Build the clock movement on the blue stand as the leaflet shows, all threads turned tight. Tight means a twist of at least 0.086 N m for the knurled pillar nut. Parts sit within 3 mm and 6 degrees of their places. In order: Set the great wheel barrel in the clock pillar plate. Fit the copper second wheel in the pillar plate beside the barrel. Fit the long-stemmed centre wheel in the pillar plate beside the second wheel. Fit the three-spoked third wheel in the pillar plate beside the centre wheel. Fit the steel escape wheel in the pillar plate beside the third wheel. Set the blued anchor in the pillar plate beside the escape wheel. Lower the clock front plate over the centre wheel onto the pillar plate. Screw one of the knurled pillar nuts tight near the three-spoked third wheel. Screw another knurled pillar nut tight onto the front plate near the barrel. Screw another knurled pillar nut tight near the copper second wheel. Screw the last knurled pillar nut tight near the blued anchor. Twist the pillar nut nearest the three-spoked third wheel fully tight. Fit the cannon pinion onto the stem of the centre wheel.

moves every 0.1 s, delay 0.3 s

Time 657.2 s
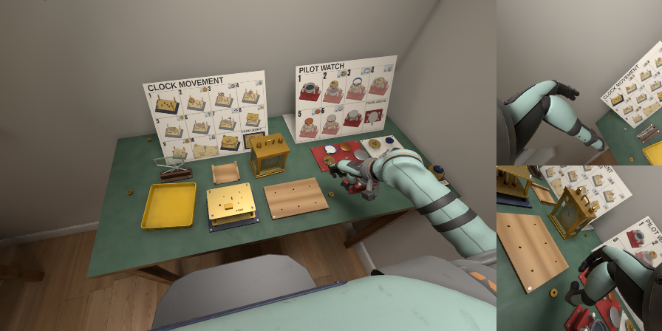C555 R574640333500600499448500586012t514521590i515555590m505536562e618597248 L426522353500600500520500402081t513510603i518411604m503410605e392509274 E488553

R499515499
R499509499
R499505499
hold
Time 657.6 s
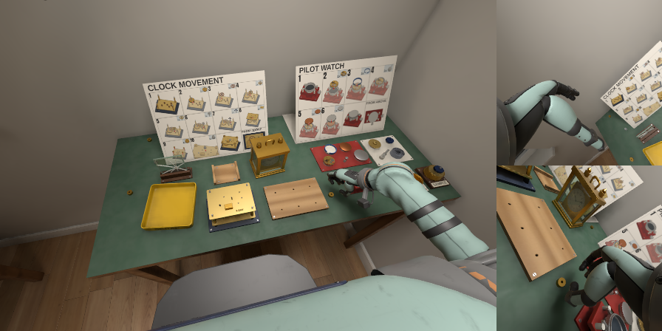C555 R576651333500600499448500586015t514520590i514559592m506536562e614601246 L426522353500600500520500402081t513510603i518411604m503410605e392509273 E488553

R500499499
hold
hold
R499499499
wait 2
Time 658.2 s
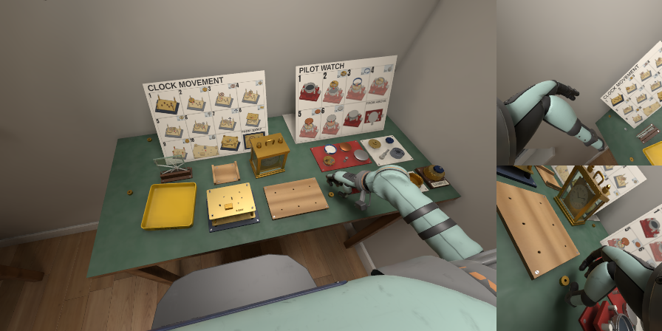C555 R576654333500600500448500586016t514519590i514559592m506536562e613603246 L426522353500600500520500402081t513510603i518411604m503410605e392509273 E488553

hold
R500501499
R500505499
R499509499
R499512498
R499512498e493507498
R500511499e493507499
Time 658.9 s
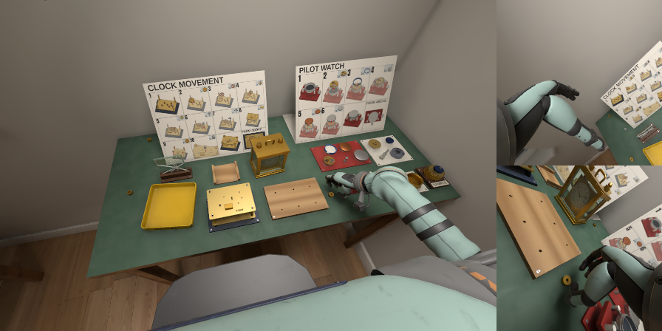C555 R576656333500600500448500586016t514519590i514559592m506536562e613603246 L426522353500600500520500402081t513510603i518411604m503410605e392509274 E488553

R500509499
R500507499
R499504499
R500502499
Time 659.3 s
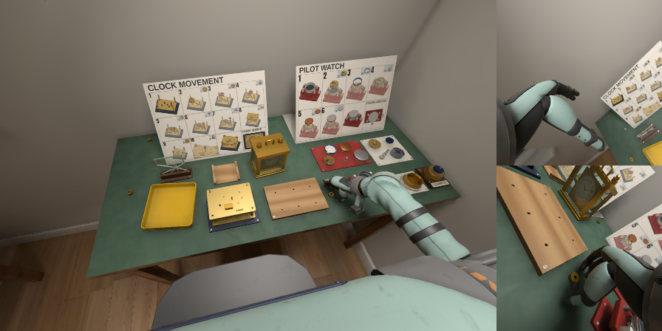C555 R576662333500600500448500586016t514519590i514559592m506536562e610606245 L426522353500600500520500402081t513510603i518411604m503410605e392509273 E488553

R500500499
hold
Rt500503500i500497500
Rt501505500i501495500
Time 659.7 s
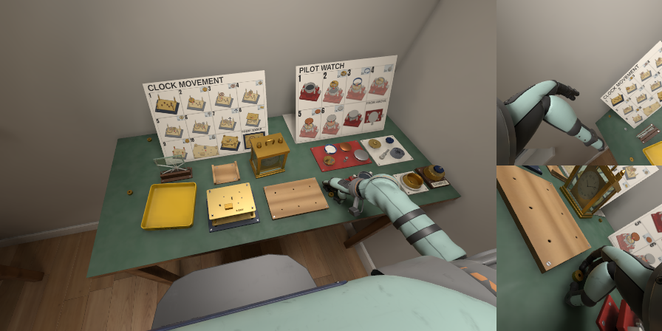C555 R576664333500600500448500586015t514519590i514559592m506536562e609607245 L426522353500600500520500402081t513510603i518411604m503410605e392509273 E488553

hold
Ri501495500
Rt500502500i500495500
Ri500495500
Rt500498500i500499500
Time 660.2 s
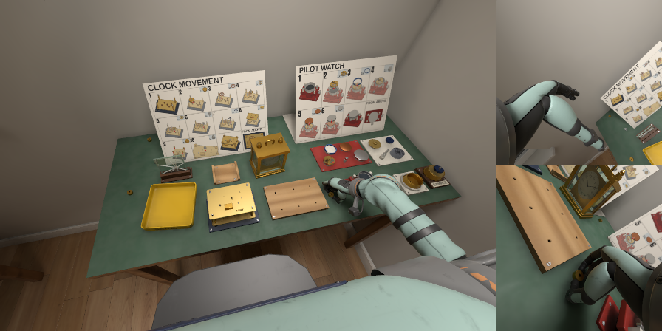C555 R576664333500600500448500586010t514523590i515555592m506536562e609607245 L426522353500600500520500402081t513510603i518411604m503410605e392509273 E488553

Rt500501499i500498499m500500499
Rt500504498i501496497m500500497
Rt500506498i501495497
Rm500500497
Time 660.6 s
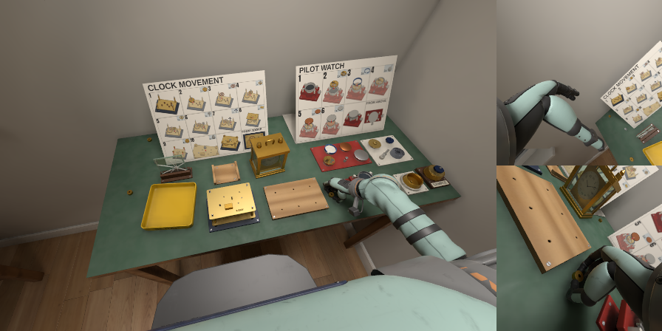C555 R576664333500600500448500586008t514523591i515552592m506536562e609607245 L426522353500600500520500402081t513510603i518411604m503410605e393509274 E488553

Rt501506498i501494498m500500497
hold
Rm500500497
hold
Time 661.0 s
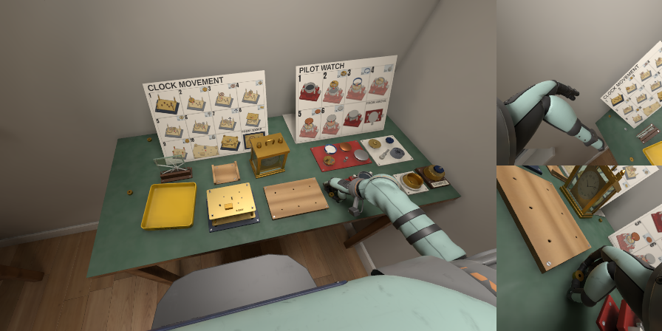C555 R576664333500600500448500586006t514525590i515551591m506536559e609607245 L426522353500600500520500402081t513510603i518411604m503410605e392509273 E488553

R500497499
R500489499m500500498
R499479499
R499468499
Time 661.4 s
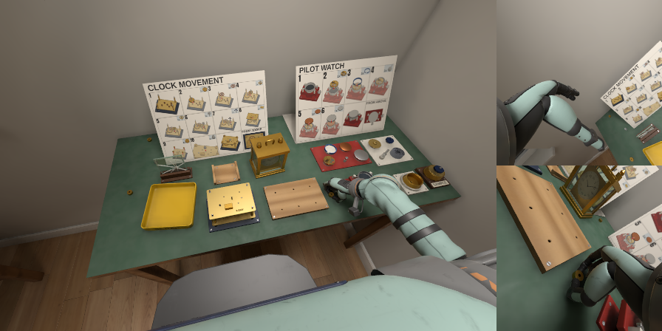C555 R576664333500600500448500586005t515525590i515551591m506536556e609607245 L426522353500600500520500402081t513510603i518411604m503410605e392509273 E488553

R498459498m500501498
R492454497500499500500e513486504
R485454495
R474460492500497501500
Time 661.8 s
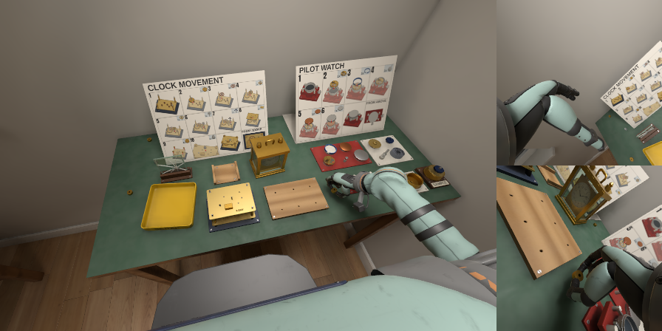C555 R576656333500600500448500586005t515525590i515551591m506536554e612604245 L426522353500600500520500402081t513510603i518411604m503410605e392509273 E488553

R464469489500494501500
R457480486500493500500
R453489486500492500500e489512516
R452495485500492501500e483517517
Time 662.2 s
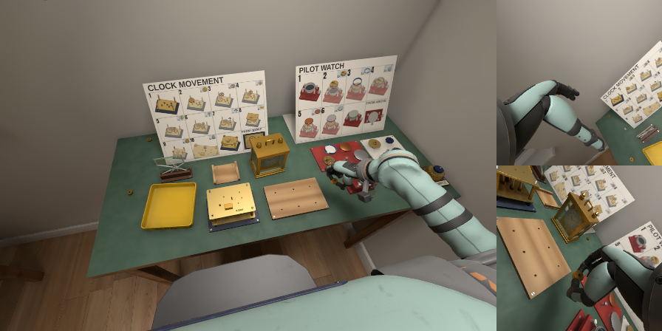C555 R567636331500600500445500584006t515525590i515551591m506537553e617598248 L426522353500600500520500402081t513510603i518411604m503410605e392509274 E488553

R451498485500492501500e481518517
R451498485500492501500e477518519
R451498485500492500500e474518519
R452499485500492500500e472518519
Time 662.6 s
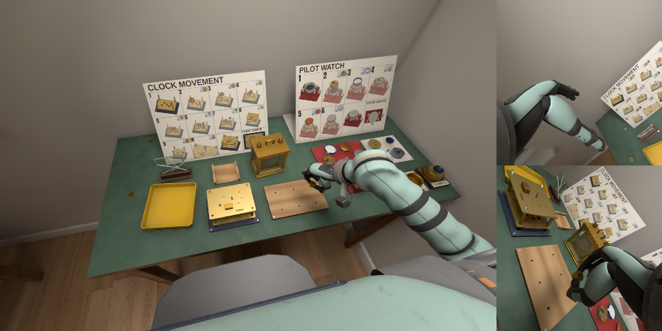C555 R547632325500600500436500577006t515525590i515551591m506537553e613602255 L426522353500600500520500402081t513510603i518411604m503410605e393509273 E488553

R452498485500492501500e470517519
R455499486499493501500e468516516
R459501487499494500500
R465502488500496500500
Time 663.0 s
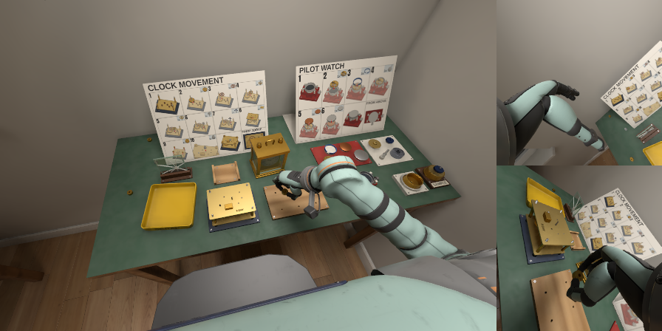C555 R528632319501600500428500570006t515525590i515551591m506537553e602610263 L426522353500600500520500402081t513510603i518411604m503410605e393509273 E488553

R474504491500498501500
R484507494500499501500
R491510496
R497510498
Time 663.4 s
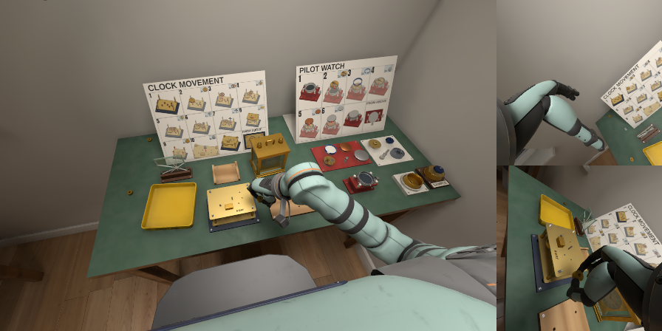C555 R509633314501600500422501563006t515525590i515551591m506537553e589616269 L426522353500600500520500402081t513510603i518411604m503410605e393509273 E488553

R500507499
R501504499
R501502499
hold
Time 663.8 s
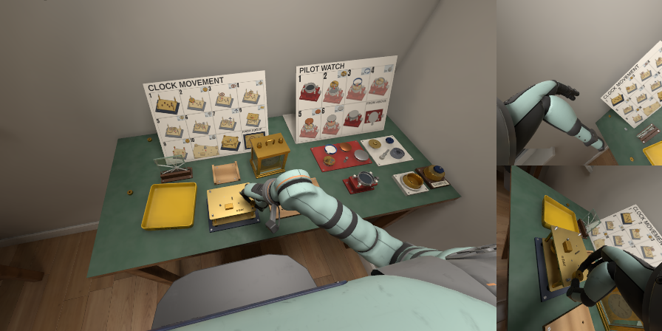C555 R505638313500600500422500563006t515525590i515551591m506537553e585618268 L426522353500600500520500402081t513510603i518411604m503410605e393509273 E488553

R500499499
hold
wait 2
R500501499502500501500
R500503499503500501500
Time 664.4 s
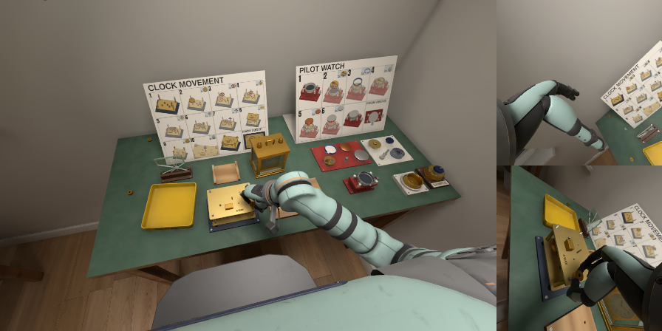C555 R505639313500600500422500563006t515525590i515551591m506537553e586618267 L426522353500600500520500402081t513510603i518411604m503410605e393509273 E488553

R500504498
R500505499501500500500
R500504499
R501503499500501500500
